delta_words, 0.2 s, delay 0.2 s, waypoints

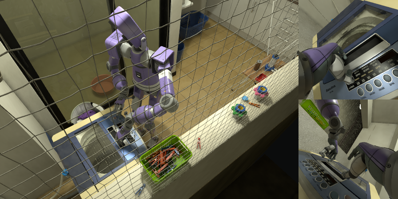R -265 1343 906, -19 53 -83, -12 -85 -52, 32, tips 15 14 124, 15 79 125, 6 43 74, -10 40 66. L -218 1389 734, 12 99 9, 81 -14 57, 27, tips 16 -18 107, 16 -76 108, 6 -44 74, -10 -40 66. Base. Camera 2300, -2 79 62, 100 2 0

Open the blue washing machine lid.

R left 9 down 7 near 26 tipright 1 open 1t500500500i501500500m500500501r500500500 L right 1 down 37 ccw 1 tipright 1 open 1t500500500i499499500m500500500r500500500 B501500500
